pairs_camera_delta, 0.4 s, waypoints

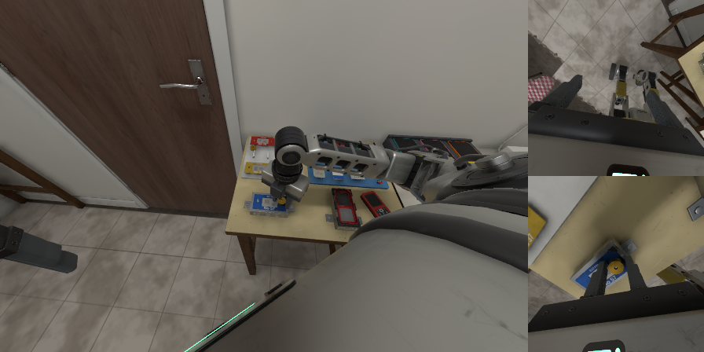R 52 72 512, 0 63 78, 83 44 -35, 32. L -294 127 194, 0 63 78, 87 -39 31, 110. Base. Head -30 51. Camera 483, 0 -63 -78

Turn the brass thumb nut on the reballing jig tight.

R: position x=+0 y=-1 z=-1 rotation rx=+0.1 ry=-33.1 rz=-40.8 | base forward=+0 left=+0 turn_left=+0.0
